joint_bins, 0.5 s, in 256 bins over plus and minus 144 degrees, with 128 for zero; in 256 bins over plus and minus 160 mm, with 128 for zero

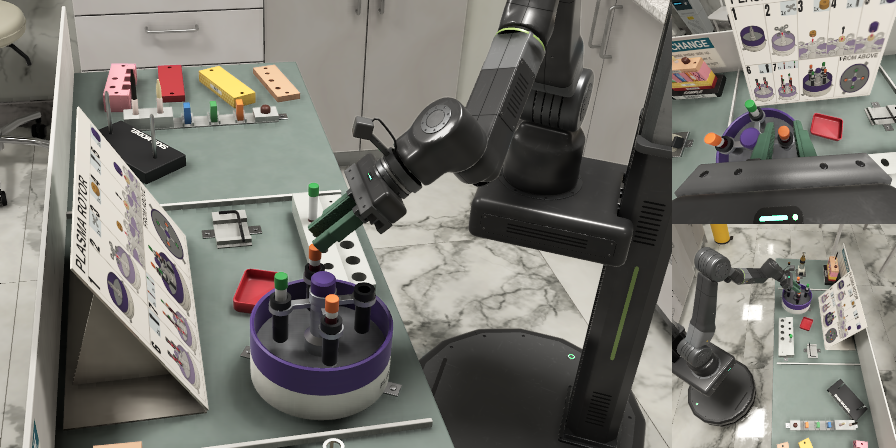R joints -83 40 83 -64 42 -83, 301 625 201, 65 38 -66, 50 -87 0, 26. Torso joints 449. Base. Camera -34 1623 932, 25 -79 -56, -95 -32 4

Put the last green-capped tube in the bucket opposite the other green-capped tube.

129 119 137 129 130 129 61 128 128 128 128
